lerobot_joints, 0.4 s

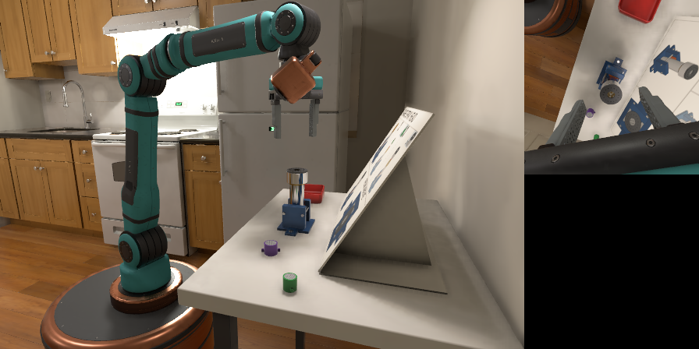R joints 32 4 83 0 93 37, 601 -336 215, 0 0 -100, 93 36 0, 76. Camera 566 -1076 285, -6 97 -22, 100 5 -2
{"j1.pos": 32.0, "j2.pos": 4.1, "j3.pos": 83.1, "j4.pos": 0.2, "j5.pos": 92.7, "j6.pos": 36.8, "grip.pos": 69}

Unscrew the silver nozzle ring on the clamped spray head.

{"j1.pos": 33.7, "j2.pos": 5.2, "j3.pos": 84.7, "j4.pos": 0.3, "j5.pos": 90.0, "j6.pos": 54.8, "grip.pos": 61}
